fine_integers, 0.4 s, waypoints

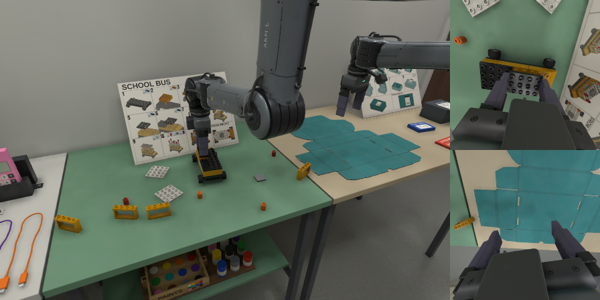R 170 -291 966, 0 0 -100, 0 -100 0, 94. L 398 193 870, -1 0 -100, 92 -39 -1, 56. Base. Camera -282 600 1332, 69 -51 -51, -60 -80 0
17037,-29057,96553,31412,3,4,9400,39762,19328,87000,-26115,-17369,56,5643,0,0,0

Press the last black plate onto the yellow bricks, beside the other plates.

16988,-28983,96568,31421,3,-8,9400,40141,18816,86723,-26158,-17379,60,4642,0,0,0
